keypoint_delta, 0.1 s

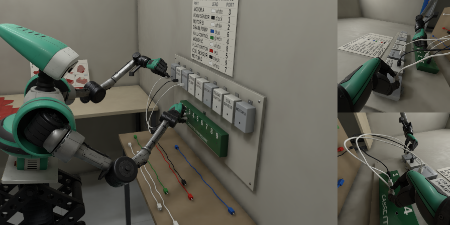R 75 550 1427, 59 58 57, -31 -49 82, 3, tips 16 34 124, 16 59 125, 7 45 62, -10 43 56, -22 42 50. L -6 399 1681, 80 58 -14, -21 50 84, 3, tips 16 -34 124, 16 -59 125, 6 -45 62, -10 -44 56, -22 -42 51. Base. Camera 1522, 0 34 94, 100 -1 0

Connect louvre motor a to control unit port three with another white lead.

R502499502500498503502503496t501512497i501489497m500500500r500499500l501500500 L503499501502498497500503505t501488496i502512496m500500500r500500500l500500500 B500500500
